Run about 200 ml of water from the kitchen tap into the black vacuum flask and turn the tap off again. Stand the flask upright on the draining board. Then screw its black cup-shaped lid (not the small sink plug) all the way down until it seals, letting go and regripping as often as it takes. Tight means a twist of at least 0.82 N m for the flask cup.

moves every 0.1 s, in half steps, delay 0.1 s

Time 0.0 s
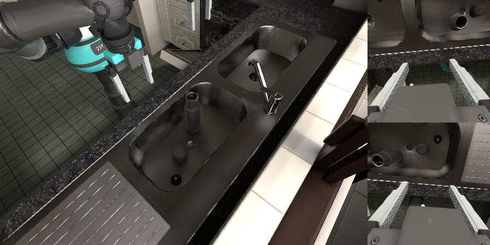C557 R461599343501600500433500426080e394552345 L508600423500600501433500426080e478546483

hold
R500506500 L500504500
R500518500e500518500 L500518500e500518500
R500534500e500536500 L500536500e500536500
R500546500e500544500 L500548500e501546502
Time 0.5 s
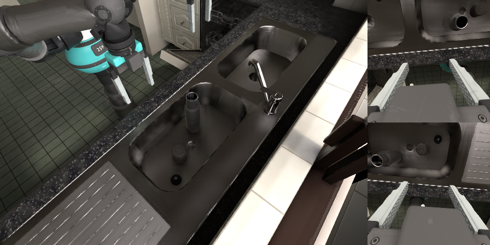C557 R461603344501600500433500426080e394556345 L508604423500600501433500426080e478550483

R500550500e499544498 L500550500e501544502
R500548500e499544498 L500546500e501542502
R500544500e499542498 L500542500e500540500
R500540500e500540500 L500540500e500540500
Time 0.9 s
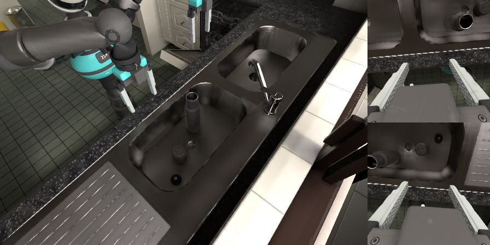C557 R461613344500600500433500426080e394563344 L508613423500600501433500426080e478558483

R500536500e500540500 L500538500e500540500
R500528500e502536503 L500528500e499536498
R500514500e501522504 L500514500e498522497
hold
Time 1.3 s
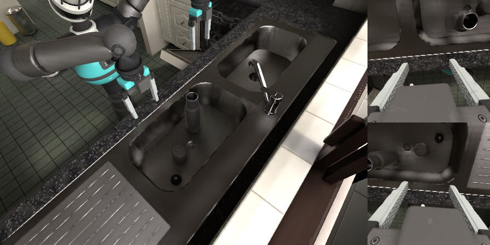C557 R461620344500600500433500426080e394572345 L509621423500600501433500426080e478566483

hold
hold
hold
L524508501496498493466
